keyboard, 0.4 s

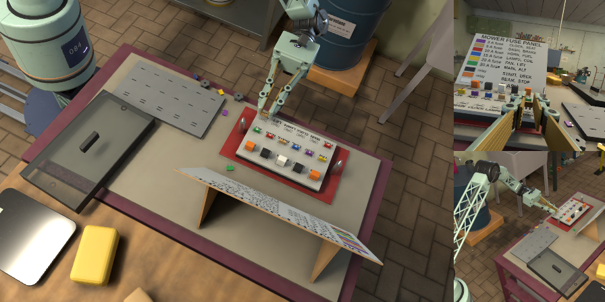R 183 861 634, -43 11 -89, -90 0 43, 17. Base. Camera 1800, 7 87 49, 100 -8 0

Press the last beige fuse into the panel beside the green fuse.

> a1 f6 s1 x8
